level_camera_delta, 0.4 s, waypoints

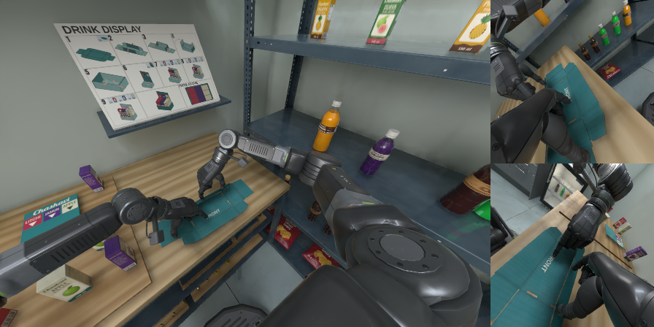R -120 506 409, 0 100 0, -80 0 -61, 50, tips 14 2 124, 15 92 126, 6 44 74, -9 41 66, -21 39 60. L -178 536 288, 1 100 1, -78 1 -63, 70, tips 15 12 122, 15 -102 125, 6 -43 75, -10 -40 66, -21 -39 60. Base. Head -34 40. Camera 549, 1 66 75, 100 -2 0

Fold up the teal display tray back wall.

R479481528499499500501t501499500i502501499m500500500r500500499l500500500 L498509498499499500485t502495501i500510502m500500501r500500500l500499500 B500500500
